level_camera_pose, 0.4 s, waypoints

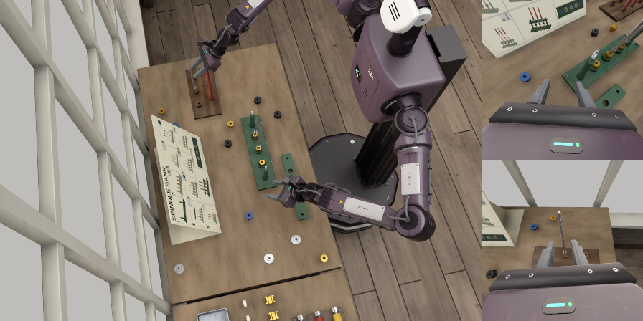R -220 1576 1078, -66 71 -24, -33 0 94, 34. L 85 1648 596, -63 70 34, 47 0 88, 52. Base. Camera 1744, -2 92 40, 100 2 0
R445894520434571476467500594034 L521912399437570534547500588052 B500500500

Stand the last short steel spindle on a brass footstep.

R440898518433571477467500594001
